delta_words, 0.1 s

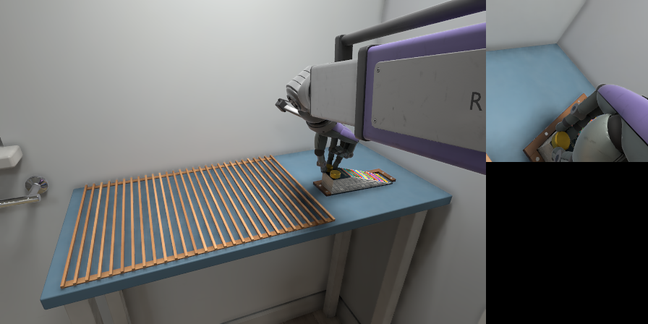R 202 335 640, 0 100 0, 81 0 59, 17, tips 14 31 122, 24 63 123, 6 63 122, -8 29 64, -17 31 57. Base. Camera 396, 0 45 89, 100 1 0

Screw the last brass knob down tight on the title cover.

R down 1 cw 5 close 15t503515495i499492498m500493497r500500500l500500501 B500500500
